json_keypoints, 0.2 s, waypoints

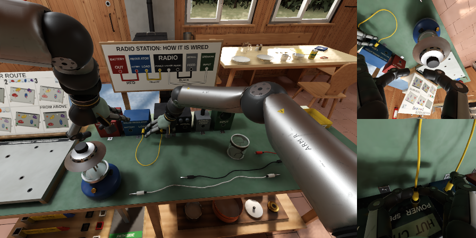R 718 33 41, 23 34 -91, -12 94 32, 8, tips 0 -15 128, 23 77 145, 0 10 131, -23 77 146. L 502 220 278, 24 25 -94, -70 71 1, 24, tips 0 22 129, 23 -102 130, 0 -20 130, -23 -100 131. Base. Camera 140 -7 614, 77 -7 -64, -9 -100 0
{"right": {"points": [690.3, -8.7, 150.5, 719.6, 19.5, 36.7, 716.3, 45.6, 45.7], "thumb": [0.0, -15.0, 128.4], "index": [23.0, 76.9, 145.2], "middle": [0.0, 10.4, 131.2], "ring": [-23.0, 77.0, 145.8]}, "left": {"points": [473.6, 190.1, 390.4, 486.8, 235.9, 278.1, 518.0, 204.3, 277.6], "thumb": [0.0, 21.7, 128.8], "index": [23.0, -102.1, 129.6], "middle": [0.0, -20.4, 130.1], "ring": [-23.0, -100.5, 131.1]}, "base": [0.0, 0.0, 0.000]}

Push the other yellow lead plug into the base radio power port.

{"right": {"points": [696.0, -8.7, 151.6, 724.6, 23.9, 39.3, 721.7, 42.6, 45.7], "thumb": [0.0, -4.5, 121.9], "index": [23.0, 78.0, 145.2], "middle": [0.0, -5.1, 122.2], "ring": [-23.0, 77.4, 145.3]}, "left": {"points": [473.8, 190.0, 390.4, 486.9, 235.9, 278.0, 518.1, 204.2, 277.6], "thumb": [0.0, 21.4, 128.7], "index": [23.0, -102.3, 129.4], "middle": [0.0, -20.8, 130.2], "ring": [-23.0, -102.8, 128.9]}, "base": [0.1, 0.0, 0.000]}
